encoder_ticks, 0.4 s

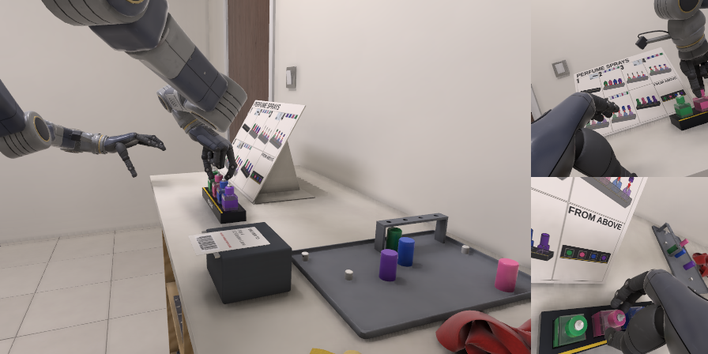R joints -3 61 -67 52 25 -112 126, 557 -84 920, 0 0 -100, 14 -99 0, 27, tips 15 26 124, 24 67 125, 6 68 125, -10 42 58, -22 41 54. L joints 16 43 25 35 65 -91 -84, 604 199 929, 16 -73 -66, -57 48 -66, 96, tips 15 12 123, 21 -106 124, 4 -106 125, -13 -107 122, -28 -104 102. Torso joints 655. Base. Camera -263 -584 1149, 89 39 -24, 41 -91 1
2011,2746,1286,2638,2329,771,3487,27,15,26,124,24,67,125,6,68,125,-10,42,58,-22,41,54,2231,2535,2338,2449,2784,1016,1089,96,15,12,123,21,-106,124,4,-106,125,-13,-107,122,-28,-104,102,655,0,0,2048

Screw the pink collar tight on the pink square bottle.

2125,2713,1195,2825,2282,854,3295,27,15,26,124,24,67,125,6,68,125,-10,40,65,-22,40,59,2230,2534,2338,2451,2784,1016,1090,96,15,12,123,21,-106,124,4,-106,125,-13,-107,122,-28,-104,102,655,0,0,2048
